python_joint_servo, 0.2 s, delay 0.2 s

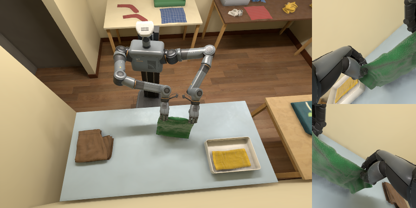R joints 99 15 -88 90 44 -84 105, 581 199 250, 29 0 -96, 96 -3 29, 2, tips 18 41 121, 25 60 124, 6 60 123, -13 57 121. L joints 90 111 -106 124 45 -27 64, 586 391 253, 29 0 -96, -96 1 -29, 2, tips 17 -42 122, 25 -61 125, 6 -60 124, -13 -55 121. Torso joints 650. Base. Camera 1033 169 1329, -47 -4 -88, -9 100 0
right.servo_j([1.723, 0.255, -1.537, 1.564, 0.766, -1.459, 1.840])
right.gripper.move(0.002)
right.move_thumb(0.018, 0.041, 0.121)
right.move_index(0.025, 0.060, 0.124)
right.move_middle(0.006, 0.060, 0.123)
right.move_ring(-0.013, 0.057, 0.121)
left.servo_j([1.563, 1.933, -1.851, 2.161, 0.781, -0.466, 1.123])
left.gripper.move(0.002)
left.move_thumb(0.017, -0.042, 0.122)
left.move_index(0.025, -0.061, 0.125)
left.move_middle(0.006, -0.060, 0.124)
left.move_ring(-0.013, -0.055, 0.121)
torso.move(0.650)
base.move(0.000, 0.000, 0.000)

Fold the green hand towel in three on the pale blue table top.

right.servo_j([1.749, 0.406, -1.488, 1.745, 0.731, -1.515, 1.812])
right.gripper.move(0.000)
right.move_thumb(0.019, 0.048, 0.118)
right.move_index(0.025, 0.054, 0.122)
right.move_middle(0.006, 0.057, 0.122)
right.move_ring(-0.014, 0.058, 0.121)
left.servo_j([1.600, 2.001, -1.775, 2.300, 0.711, -0.585, 1.238])
left.gripper.move(0.000)
left.move_thumb(0.018, -0.051, 0.119)
left.move_index(0.024, -0.051, 0.122)
left.move_middle(0.006, -0.056, 0.123)
